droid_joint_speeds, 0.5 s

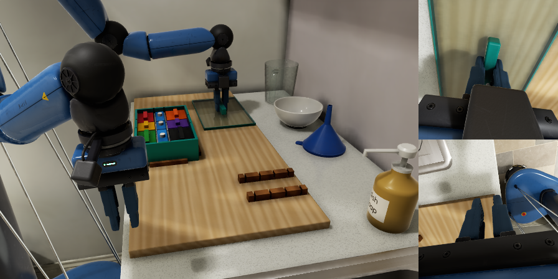R joints 40 -8 125 0 -114 -130, 310 -408 111, 4 -4 -100, -100 0 -4, 17. L joints -3 26 69 0 -95 -86, 591 185 43, 0 0 -100, -100 -1 0, 15. Torso joints 831. Base. Camera 370 -827 445, 16 88 -45, 98 -18 -2

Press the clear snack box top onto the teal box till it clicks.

[0.01, 0.00, 0.00, 0.00, 0.00, -0.01, 0.81, -0.02, -0.02, 0.33, 0.00, -0.31, 0.02, 1.00, 0.000, 0.000, 0.000, 0.000]
